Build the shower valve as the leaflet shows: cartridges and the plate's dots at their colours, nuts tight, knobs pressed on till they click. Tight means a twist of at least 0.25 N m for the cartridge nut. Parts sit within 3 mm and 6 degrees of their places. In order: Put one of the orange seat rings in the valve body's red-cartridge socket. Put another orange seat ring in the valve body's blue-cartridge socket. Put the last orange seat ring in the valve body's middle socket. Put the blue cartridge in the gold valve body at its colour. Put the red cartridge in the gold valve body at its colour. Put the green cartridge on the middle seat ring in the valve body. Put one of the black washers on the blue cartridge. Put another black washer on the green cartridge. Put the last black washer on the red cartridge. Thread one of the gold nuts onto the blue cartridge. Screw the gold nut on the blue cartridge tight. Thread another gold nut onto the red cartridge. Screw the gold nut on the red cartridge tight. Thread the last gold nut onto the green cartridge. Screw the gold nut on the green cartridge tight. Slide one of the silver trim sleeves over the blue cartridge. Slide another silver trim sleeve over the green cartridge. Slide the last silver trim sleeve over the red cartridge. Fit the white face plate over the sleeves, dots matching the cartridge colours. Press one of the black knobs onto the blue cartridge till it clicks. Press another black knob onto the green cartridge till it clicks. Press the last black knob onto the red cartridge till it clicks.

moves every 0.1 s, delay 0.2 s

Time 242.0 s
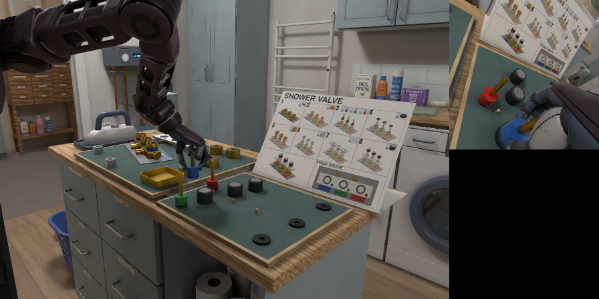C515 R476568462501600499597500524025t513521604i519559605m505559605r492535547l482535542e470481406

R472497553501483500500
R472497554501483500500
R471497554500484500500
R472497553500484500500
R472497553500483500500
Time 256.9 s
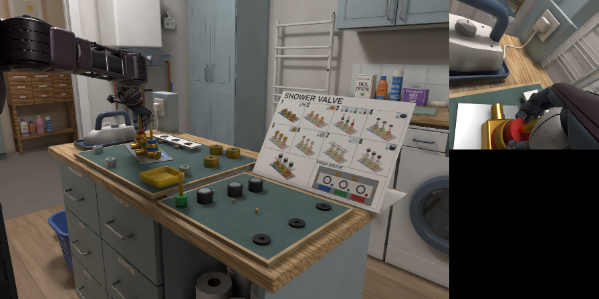C515 R414572584500600500524500597026t512520604i520558605m505559605r492536547l481535542e432510499

Rt500495500i500505500m500505500
Rt500492500i500507500m500507500r500500503l500499503
Rt500494500m500505500r500499503
Rt500497500r500499506l501499505
Rl501499502
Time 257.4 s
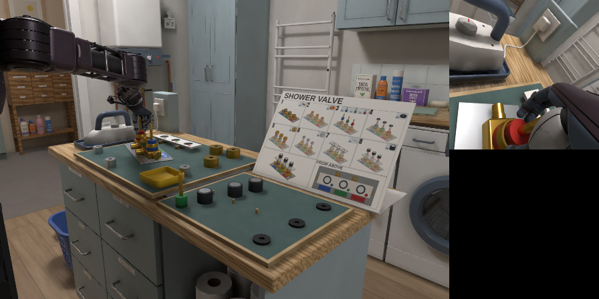C515 R414572584500600500524500597041t512513605i520565605m505566605r492535550l481534545e432510499

Rl500500501
Rr500500502l500500501
Rr500500502
hold
Rl501499502
hold
Rl500500501
Rl500500501
hold
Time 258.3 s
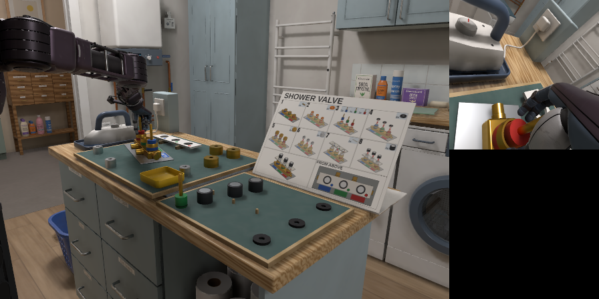C515 R414572584500600500524500597042t512512605i520566605m505567605r492534555l482533550e432510499

R500499497
hold
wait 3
R498489499
R499477499
R499461498
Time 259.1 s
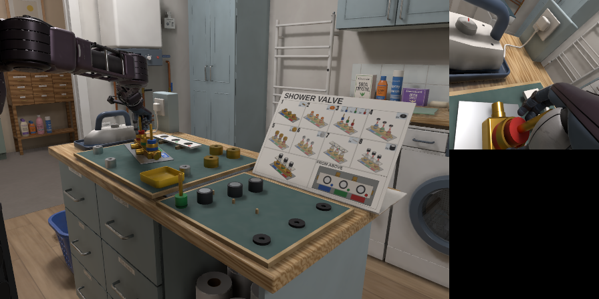C515 R414572583501600500524500597042t512512605i520566605m505567605r492534555l482533550e432509499

R501452495t500499500i500501500m500501500
R506451483500499500500
R511459470
R517476457499497500500
R521491449499496500500
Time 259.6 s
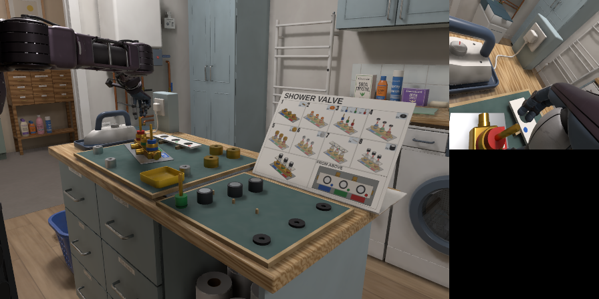C515 R416552579501600501523499597043t512511605i520567605m505568605r492534556l482533550e443499494

R522502445499495500500
R522504444499496501500
R522505444499496501500
R522505444499496500500
R522505444499495500500
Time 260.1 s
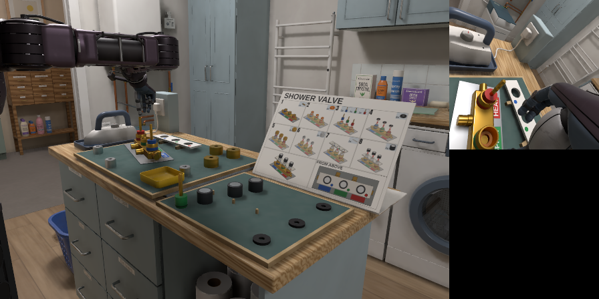C515 R426549555500600501517499598044t512511605i520567605m505568605r492534556l482533550e463497473

R522505445499496500500
R523505444499496500500
R522504445499496500500
R522505445499496500500
R522505445500496500500
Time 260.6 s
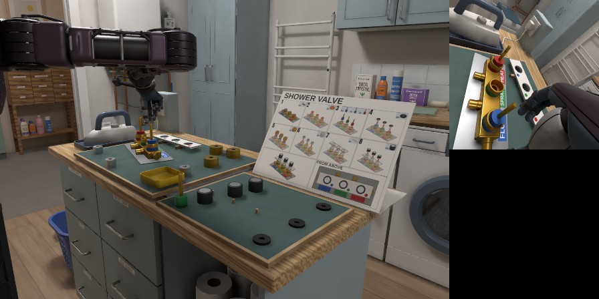C515 R438551527501600501510499599044t512511605i520567605m505568605r492534556l482533550e474496445

R522505445500496501500e500493435
R522504446499495501500e494493435
R522504447499496500500e489491437
R522505446499496500500e484483439
R521505446500496500500
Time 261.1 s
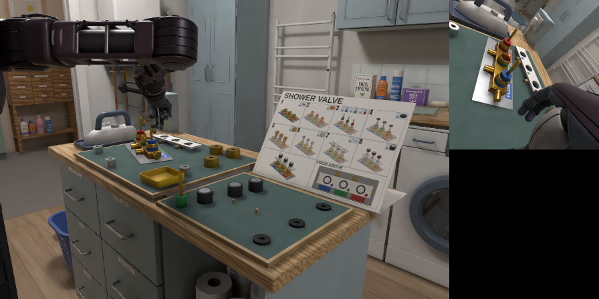C515 R449553500500600501503499600044t512511605i520567605m505568605r492534556l482533550e473492413

R521505448499496500500e478465458
R517503459499497500500e482459476
R512502472499498500500e488461493
R508502479500498500500e492461506
R508503480e494453521
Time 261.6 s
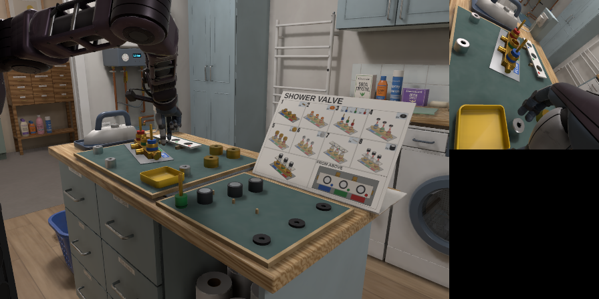C515 R459555476500600500497500600044t512511605i520567605m505568605r492534556l482533550e463476395

R510502478
R511503473500498500500
R513503467500497499500
R515504461499496500500
R517506456499497500500
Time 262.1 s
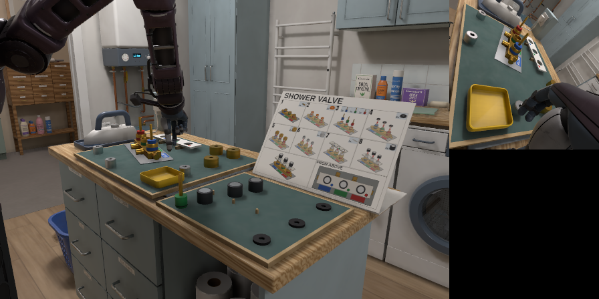C515 R465556464501600501494499600044t512511605i520567605m505568605r492534556l482533550e460452413

R515510459499497501500
R510515473
R504516488500499500500e508516493
R500510497e504511492
R499503500e501504496
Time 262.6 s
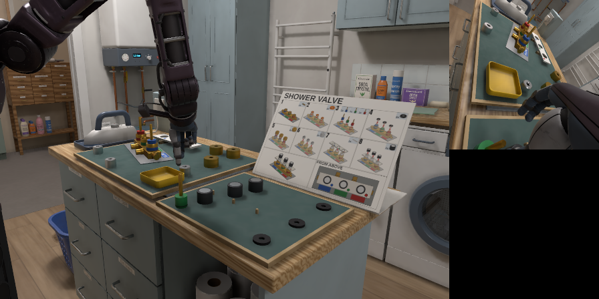C515 R472561446500600500489500599044t512511605i520567605m505568605r492534556l482533550e462454415

Re501501500
hold
hold
hold
hold
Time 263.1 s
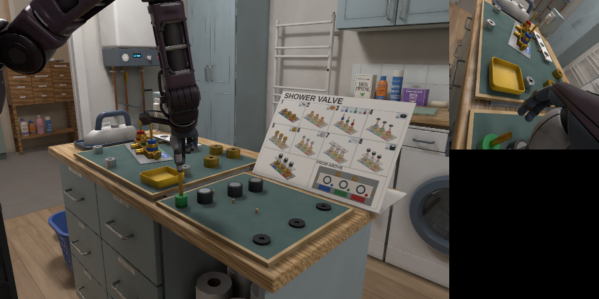C515 R472563446500600500489500599044t512511605i520567605m505568605r492534556l482533550e462455414

hold
R499500502
hold
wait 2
R498508501e504510495
R498517501e507519488
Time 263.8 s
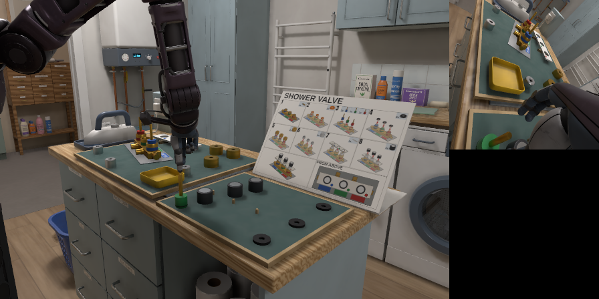C515 R472563446500600500489500599044t512511605i520567605m505568605r492534556l482533550e462455414

R498525501e509527484
R499528500499500500500e509530484
R499530501e509534486
R499530501e508532489
R499526501e505529488
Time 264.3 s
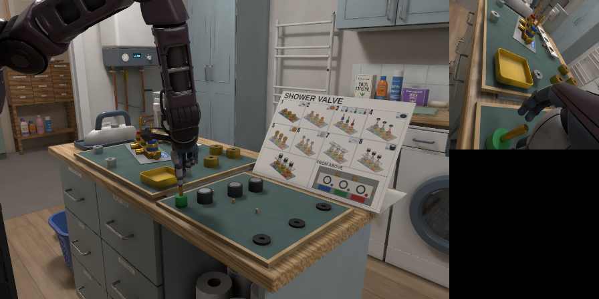C515 R472575446500600500490500599044t512511605i520567605m505568605r492534556l482533550e466468407

R498520501e503525490
R498511501
R499504500
hold
Rt500506500i500494500m500494500
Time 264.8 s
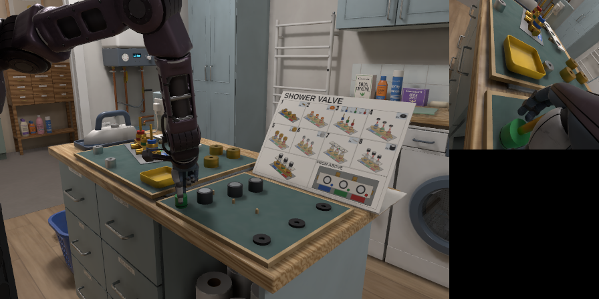C515 R472583446500600500490500599044t512511605i520567605m505568605r492534556l482533550e467477403

Rt500512500i500488500m500488500
Rm500488500
Rt501505499i500498499m500498499
Rt501508498i499498499m500499498r500500498l500500498
Rt502513497i499496499m500496498
Rt501511497i499495499r500500497l501500498
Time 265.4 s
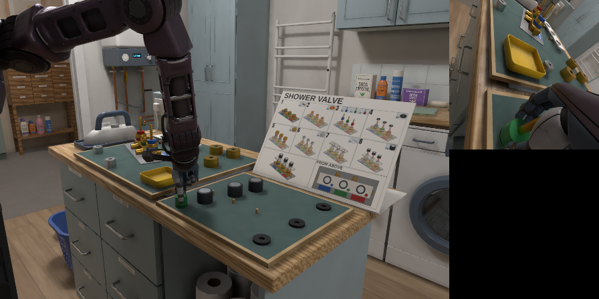C515 R472583446500600500490500599028t512519605i520559605m505560605r492534555l482533550e467477403

Rt501511498i499493499m500493499l501501498
Rt500511497i499492498r500500498
Rm500493498r500500498l500500498
Rt500512497r500500498l500500498
hold
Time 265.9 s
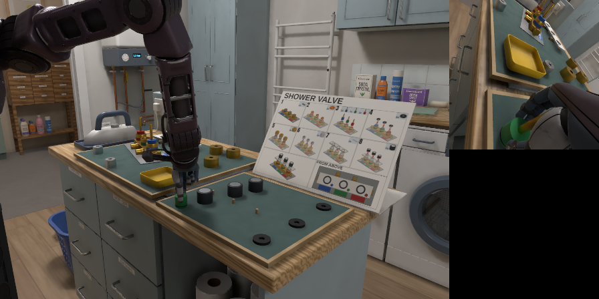C515 R472583446500600500490500599026t513521604i520559605m505559605r492534552l483533547e467477403

R498494501i499494499r500500498l500500498
R498485502e496488498
R496473507e493479498
R493464516r500501498l500501499
R488463529
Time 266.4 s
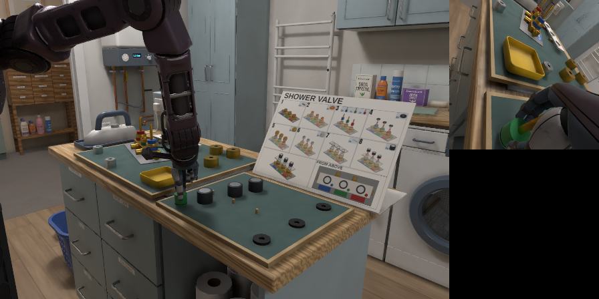C515 R472580446500600499490501599026t512521604i520558605m505559605r492533549l482533544e466473402

R482471541
R479480548
R478484551r499501499l500501499
R478485552
R478486552
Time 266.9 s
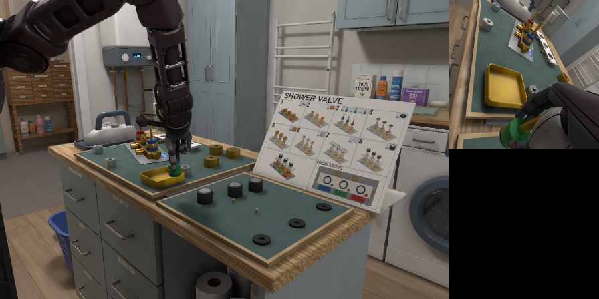C515 R464565466500600499490501599025t512521604i520558605m505559605r492535548l482534543e465467405

R478486552
R478486552
R477486551
R477486552
R478486551
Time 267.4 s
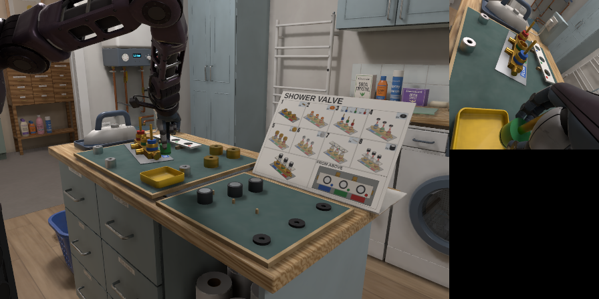C515 R455559489500600499490501599025t512521604i520558605m505559605r491535547l482535542e471476416

R478486551
R478486551
R478485552
R478485552
R478485552
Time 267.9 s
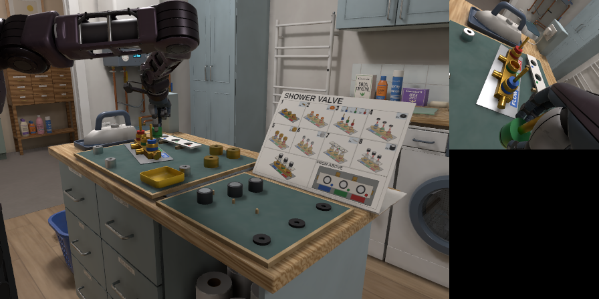C515 R444552515500600499490501599025t512521604i520558605m505559605r491535547l482535542e475490436

R478486551
R478486551e484520551
R478487551e480514551
R478490552
R478501549
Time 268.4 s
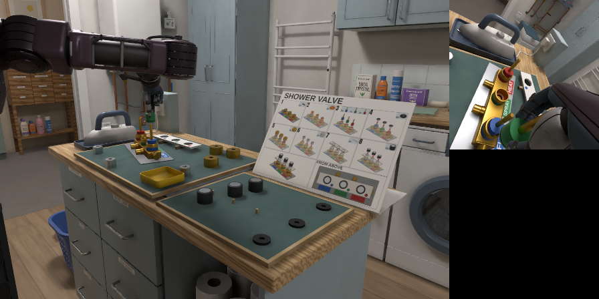C515 R434545541499600499490501599025t512521604i520558605m505559605r491535547l482535542e468503462

R480515546
R484530536
R490542523
R496542510
R499534502
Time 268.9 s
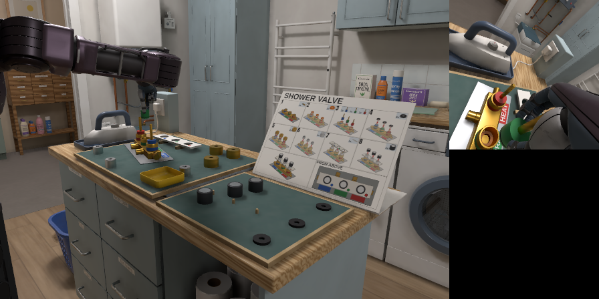C515 R424551563499600499490501599025t512521604i520558605m505559605r491535547l482535542e456511480

R500521499
hold
hold
hold
hold
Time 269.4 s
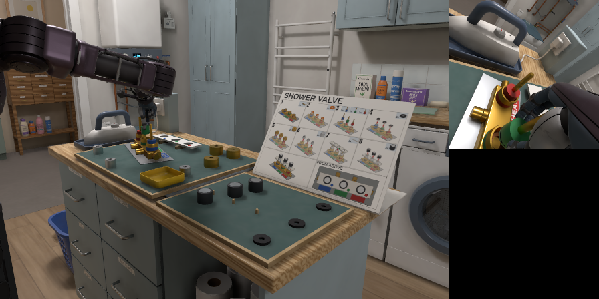C515 R424564565500600499490501599025t512521604i520558605m505559605r491535547l482535542e454515480

hold
R499499498
hold
R500499498
hold
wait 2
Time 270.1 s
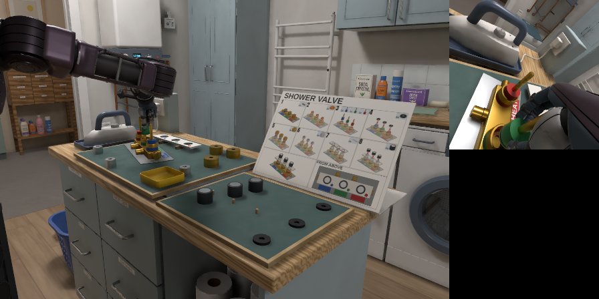C515 R424564564500600500490500599025t512521604i520558605m505559605r491535547l482535542e454515480

R498504499
R498510499
R498513499
R499513500501500500500
R499513500
R499512499t500509498i500495499m500495499r500501500
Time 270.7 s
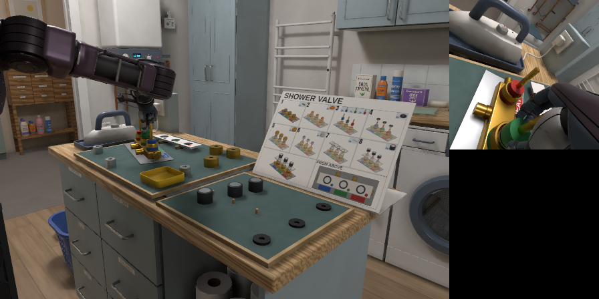C515 R424568564500600500490500599025t512521604i520558605m505559605r491535547l482535542e454517480

R499507499t500503500i500498500m500498500
Rt500499500i500501500m500501500r500499500
R499499499t500497500i500503500m500503500r500499500
Rt500495500i500506500m500505500
Rt501493500i500507500m500507500r500500503l500499503
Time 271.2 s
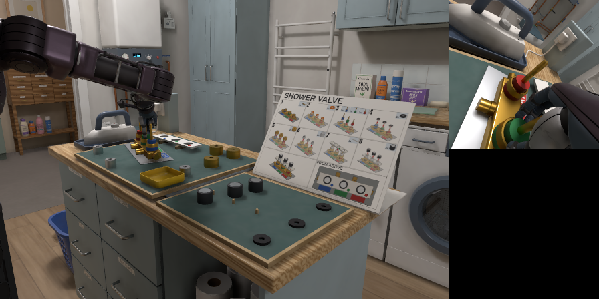C515 R424572564500600500490500599029t512518604i520560605m505560605r491535547l482535542e453518480

Rm500505500r500499503
Rr500499506l500498505
Rt500499500l500499502
hold
Rr500500502l501500501
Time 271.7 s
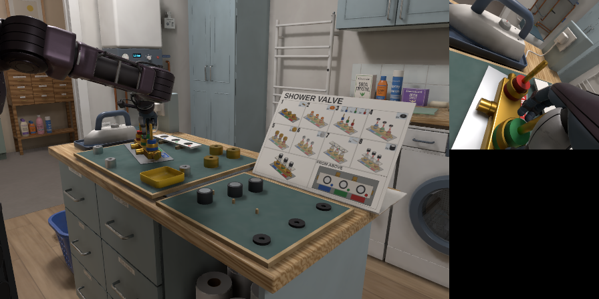C515 R424572564500600500490500599042t513512604i520567605m505567605r492534552l482533547e453518480

Rr500500502
hold
Rl500500501
Rl500500501
Rl500500501
R499495499l500500502
R499488499
R499482499
R499481499
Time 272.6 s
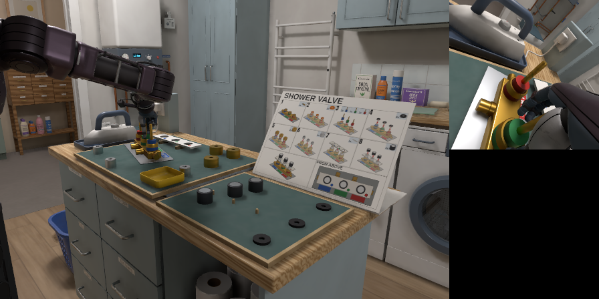C515 R424570564500600500490500599042t513512605i520567605m505567605r492534555l482533550e453517480

R499484499
hold
hold
hold
hold
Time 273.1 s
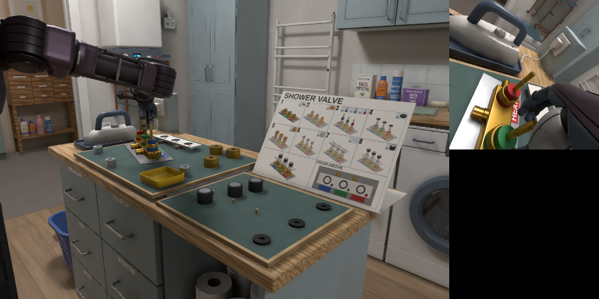C515 R424564564500600500490500599042t513512605i520567605m505567605r492534555l482533550e454515480

hold
Rt500499500i500501500m500499500
Rt500495501i498507501m499491496
Rt500487501i496515501m499478483
Rt500481499i495519499m499473468
Rt500483498i495515497m500480464
Ri496508498
Rm501498488
Rm501499495
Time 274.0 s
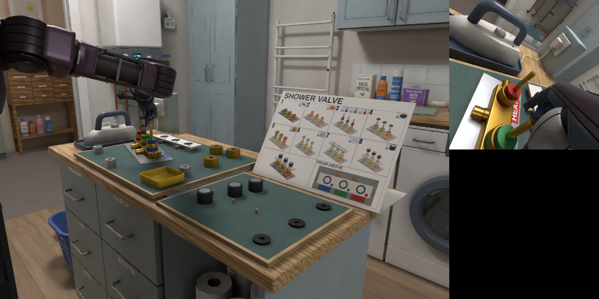C515 R424564564500600500490500599057t513492604i515587605m504538570r492534555l482533550e454515480

hold
R499493499
R500484499
R502472494
R507463486
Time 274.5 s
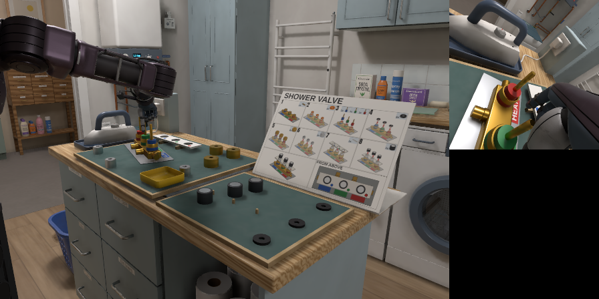C515 R424563564500600500490500599059t512490603i513587604m505536562r492534555l482533550e455514480

R511466480500501499500t500508501i499492499
R512476477499504500500t500511496i500488493
R512490477499508500500t500512494i500487491
R513497476500514500500t500512488i500490488
R516502471500517500500t500509494i500499500
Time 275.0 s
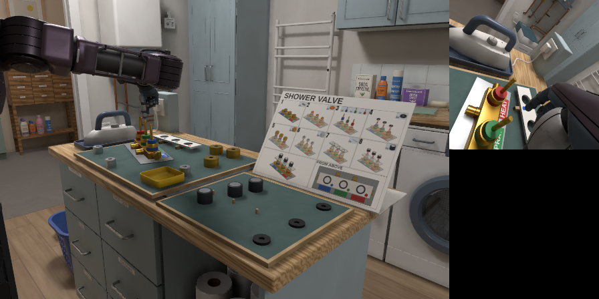C515 R428549557500600500493500600044t513499603i513576602m506536562r492534555l482533550e462508472

R521506462500518500500t500506499i500496499m500500499r500500499l500500499
R526508455499518500500t500502496i500498497m500501500r500500501l501500500
R528508451499518500500t500501498i500497497r500501500
R529509450499519500500t500504498i501496499m500500498r500501498l500500498
R528509450500519500500t500500498i500501498m500500501r500500501l500499500
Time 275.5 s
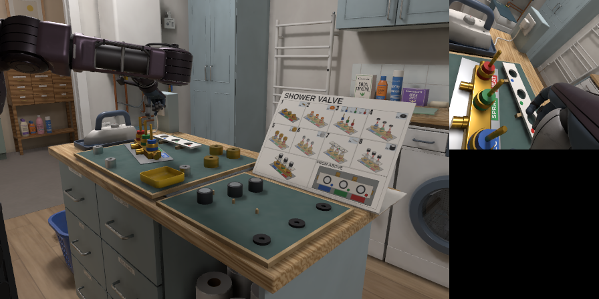C515 R439552539500600500522500597030t513510594i513568594m506537562r492534555l482533550e470503456

R528509450500518500500t500501499i500499499m500499500r500499500l500499500
R528509450499518500500t500498498i500502498m500500501r500499501l500500501
R529509450499519500500i500501499
R529509451499519500500
R529509450499519500500e498476466
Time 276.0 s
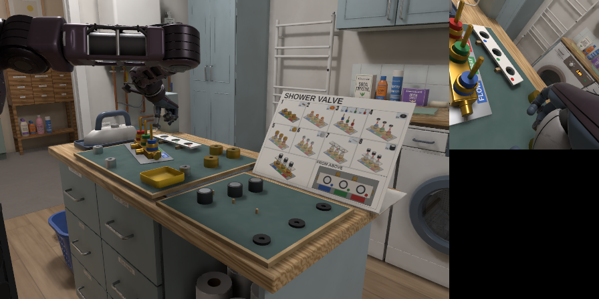C515 R454556514500600500552500585029t513511592i513568592m506536562r492533555l482532550e475491436

R529509450499519500500
R528509451500519500500
R528510451500519500500
R528509451500518500500
R529509451499519500500
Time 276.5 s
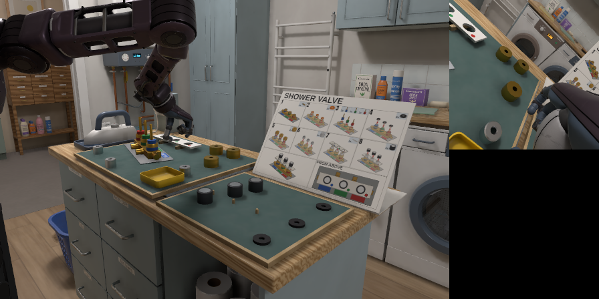C515 R468561489500600501577500564030t513510591i513569591m506537562r492533555l482533550e473479420

R529509451499519500500e491489476
R529509451499519499500e492492476
R529509451500519499500
R528509451500519500500
R529509451499519500500
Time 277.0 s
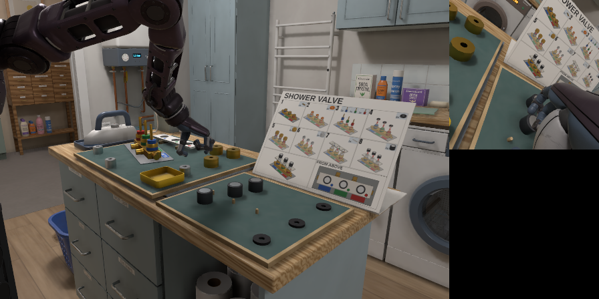C515 R483566464500600500593500536030t513510591i513569591m506537562r492533555l482533550e468473408

R529508451499519500500
R529509451499519500500
R528509452500518499500e495502488
R528508452500518499500e495504487
R529508451499519500500
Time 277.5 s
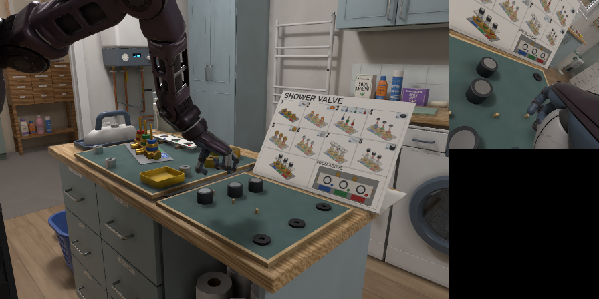C515 R498570439500600500600500504030t513510591i513569591m506537562r492533555l482533550e465471401

R529509451499519500500
R529509452499519500500
R526508456500518499500
R521506465500516499500
R514507475499511499500
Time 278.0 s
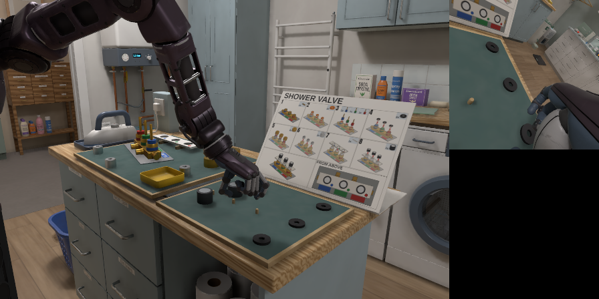C515 R513575415500600500596500472030t513510591i513569591m506537562r492533555l482533550e465473398

R508509485499506500500
R504509493
R501505497
hold
hold
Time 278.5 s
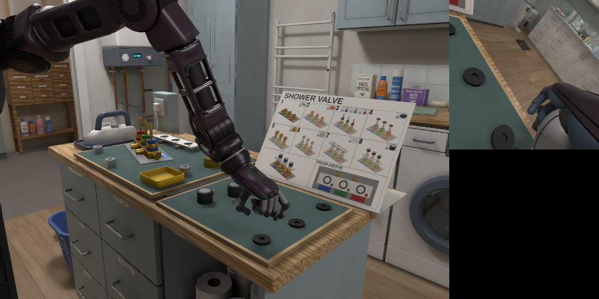C515 R519580405500600500591500459030t513510591i513569591m506537562r492533555l482533550e466477400

hold
hold
hold
R499500502
R498500503
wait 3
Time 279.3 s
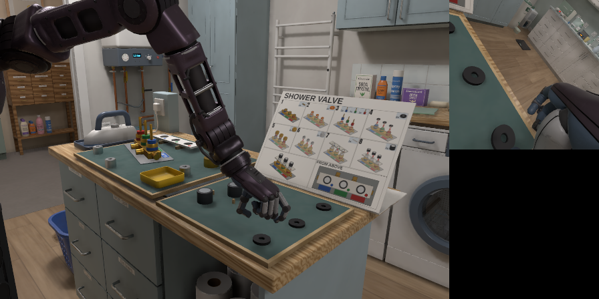C515 R519580405500600500591500459030t513510591i513569591m506537562r492533555l482533550e466477400

R499507500
R499515499
R499523500
R499524500
R499520501
